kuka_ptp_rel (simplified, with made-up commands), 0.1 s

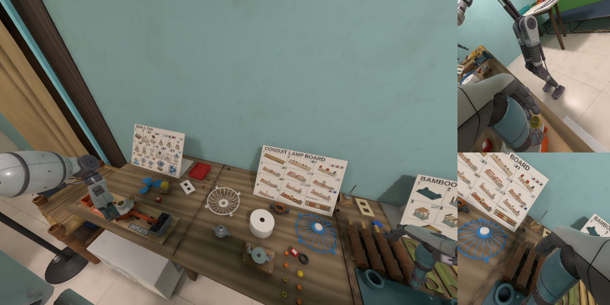R joints 28 90 -40 127 50 -50 53, 495 -430 990, -7 0 -100, 100 0 -7, 119, tips 21 -14 152, 30 130 154, 6 130 154. L joints 97 91 -122 82 127 -78 -133, 327 699 881, 0 1 -100, 33 95 1, 29, tips 21 -33 153, 34 -82 154, 9 -83 154. Torso joints 558. Base. Camera 126 29 1553, 75 27 -60, 34 -94 0

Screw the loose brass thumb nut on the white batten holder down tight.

R: PTP_REL {A1 0.04, A2 -0.09, A3 0.03, A4 -0.11, A5 0.09, A6 -0.03, A7 -0.14}
L: PTP_REL {A1 -0.10, A2 2.81, A3 0.08, A4 2.01, A5 2.60, A6 6.52, A7 8.55}
L: GRIP(29.6)
